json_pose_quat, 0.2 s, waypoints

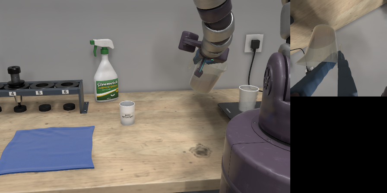R 785 -21 188, 90 -6 -43, 18 95 25, 4. Camera -405 329 487, 93 -10 -35, -11 -99 0
{"arm": {"position": [0.785, -0.021, 0.188], "rotation": [0.530, 0.142, 0.834, 0.057], "gripper": 0.004}}

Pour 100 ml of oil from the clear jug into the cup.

{"arm": {"position": [0.746, -0.091, 0.200], "rotation": [0.605, 0.209, 0.765, 0.074], "gripper": 0.000}}
